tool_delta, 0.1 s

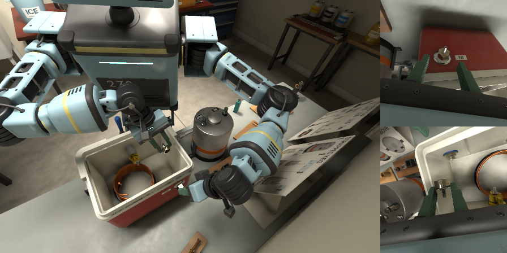R -59 534 364, 40 91 -10, -81 30 -50, 28. L 33 600 247, -47 83 30, -80 -26 -54, 56. Base. Camera 1542, 4 76 65, 100 -6 0

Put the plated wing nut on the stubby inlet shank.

R485514547500502500472 L500500500 B500500500
